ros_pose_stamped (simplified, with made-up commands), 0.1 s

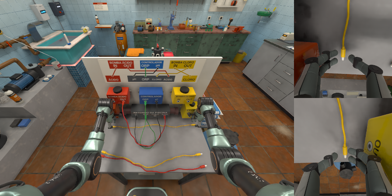R 561 -369 48, 0 -7 -100, 100 2 0, 25, tips 0 -22 145, 12 20 146, -12 21 146. L 550 264 48, 0 7 -100, -100 -1 0, 26, tips 0 22 145, 12 -21 146, -12 -21 147. Base. Head 0 46. Camera 135 0 762, 70 0 -72, 0 -100 0
right_pose: {position: {x: 0.5606, y: -0.3687, z: 0.0482}, orientation: {x: 0.698, y: 0.715, z: -0.026, w: 0.024}}
right_gripper: {position: 0.0251}
right_thumb: {thumb_x: 0.0000, thumb_y: -0.0217, thumb_z: 0.1453}
right_index: {index_x: 0.0115, index_y: 0.0204, index_z: 0.1465}
right_middle: {middle_x: -0.0115, middle_y: 0.0206, middle_z: 0.1464}
left_pose: {position: {x: 0.5503, y: 0.2643, z: 0.0478}, orientation: {x: -0.712, y: 0.701, z: 0.026, w: 0.024}}
left_gripper: {position: 0.0255}
left_thumb: {thumb_x: 0.0000, thumb_y: 0.0220, thumb_z: 0.1453}
left_index: {index_x: 0.0115, index_y: -0.0206, index_z: 0.1465}
left_middle: {middle_x: -0.0115, middle_y: -0.0205, middle_z: 0.1465}
base: {forward: 0.0000, left: 0.0000, turn_left: 0.000}
head: {pan: 0.002, tilt: 0.799}

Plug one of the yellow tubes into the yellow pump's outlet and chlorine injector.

right_pose: {position: {x: 0.5633, y: -0.3627, z: 0.0300}, orientation: {x: 0.702, y: 0.711, z: -0.022, w: 0.028}}
right_thumb: {thumb_x: 0.0000, thumb_y: -0.0215, thumb_z: 0.1453}
right_index: {index_x: 0.0115, index_y: 0.0203, index_z: 0.1465}
right_middle: {middle_x: -0.0115, middle_y: 0.0209, middle_z: 0.1465}
left_pose: {position: {x: 0.5499, y: 0.2598, z: 0.0299}, orientation: {x: -0.712, y: 0.701, z: 0.026, w: 0.025}}
left_gripper: {position: 0.0253}
left_thumb: {thumb_x: 0.0000, thumb_y: 0.0218, thumb_z: 0.1452}
left_index: {index_x: 0.0115, index_y: -0.0204, index_z: 0.1463}
left_middle: {middle_x: -0.0115, middle_y: -0.0201, middle_z: 0.1464}
base: {forward: -0.0001, left: 0.0000, turn_left: 0.000}
